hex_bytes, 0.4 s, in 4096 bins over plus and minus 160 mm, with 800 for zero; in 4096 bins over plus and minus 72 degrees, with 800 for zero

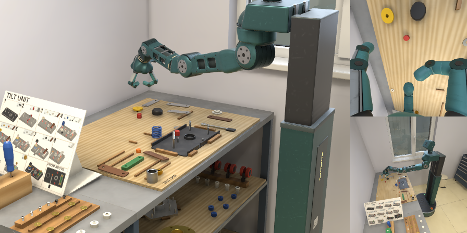R -160 676 2350, -13 98 18, 40 22 -89, 66, tips 0 -84 152, 17 10 113, -17 10 113. Base. Camera 1629, 0 33 95, 100 0 0

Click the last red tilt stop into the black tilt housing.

81A87CA278008008008DB800800800800800800800800800800800800
